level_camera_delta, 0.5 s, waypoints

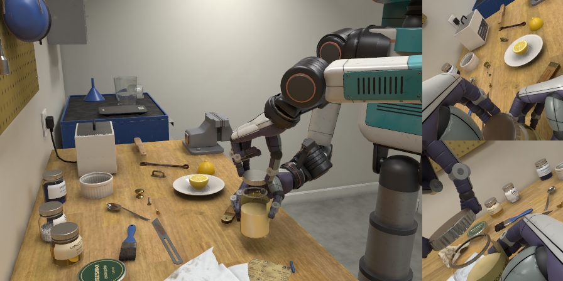R 89 356 697, -27 35 -89, -96 0 29, 53, tips 18 11 124, 19 79 123, 3 78 123, -13 77 119, -28 67 108. L 89 273 697, -1 100 0, 74 1 -68, 44, tips 15 -16 122, 23 -75 123, 7 -75 123, -8 -29 64, -17 -31 57. Camera 445, 0 28 96, 100 -1 0

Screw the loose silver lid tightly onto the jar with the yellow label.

R500499500500500500485t503554476i500465492m502479494r500495499l500498500 L500500500500500500485t502466489i498517497m499521493r500500499l501500501
